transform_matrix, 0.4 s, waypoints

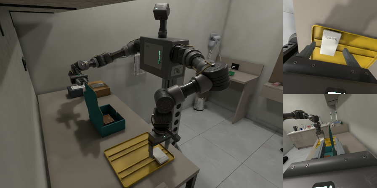R 644 -66 261, 0 100 0, 100 0 0, 31. L 463 494 52, -1 -1 -100, 100 -2 -1, 90. Base. Camera 867 902 633, -52 -74 -43, -82 57 2
right matrix: -0.004 1.000 0.003 0.644 0.001 -0.003 1.000 -0.066 1.000 0.004 -0.001 0.261; gripper: 0.031
left matrix: 0.021 1.000 -0.005 0.463 1.000 -0.021 -0.006 0.494 -0.007 -0.005 -1.000 0.052; gripper: 0.090
base: 0.000 0.000 0.000

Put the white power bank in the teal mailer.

right matrix: -0.005 1.000 0.002 0.644 0.001 -0.002 1.000 -0.066 1.000 0.005 -0.001 0.262
left matrix: 0.021 1.000 0.002 0.463 1.000 -0.021 -0.004 0.494 -0.004 0.002 -1.000 0.026; gripper: 0.080
